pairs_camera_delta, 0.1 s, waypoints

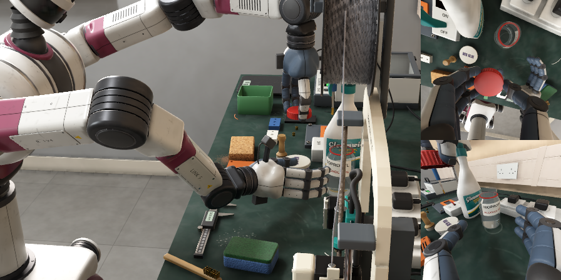R 209 68 1420, 86 -10 50, 50 33 -80, 89, tips 0 -54 145, 23 53 147, 0 53 147, -23 53 147. L 199 -67 1453, 4 91 40, 8 40 -91, 47, tips 0 29 144, 23 -26 145, 0 -35 147, -23 -26 146. Camera 1496, -4 -91 -41

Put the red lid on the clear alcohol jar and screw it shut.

R: position x=+38 y=+1 z=+26 rotation rx=+0.4 ry=+0.2 rz=+0.2 grip=-7 thumb thumb_x=+0 thumb_y=+3 thumb_z=+0 index index_x=+0 index_y=-4 index_z=+0 middle middle_x=+0 middle_y=-4 middle_z=+0 ring ring_x=+0 ring_y=-4 ring_z=+0 | L: position x=+0 y=+0 z=+0 rotation rx=+0.0 ry=+0.6 rz=+0.3 grip=-14 thumb thumb_x=+0 thumb_y=-26 thumb_z=-10 index index_x=+0 index_y=+11 index_z=-3 middle middle_x=+0 middle_y=+24 middle_z=-5 ring ring_x=+0 ring_y=+12 ring_z=-3
